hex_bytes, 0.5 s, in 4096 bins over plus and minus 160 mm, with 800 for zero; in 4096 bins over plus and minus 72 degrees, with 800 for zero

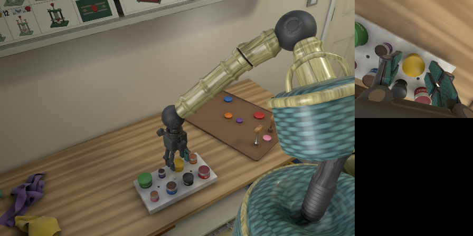R -59 871 804, 0 100 0, 77 0 63, 63. Camera 949, -4 63 78, 100 7 0

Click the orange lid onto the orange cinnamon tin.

8EDB855F08028018047DC
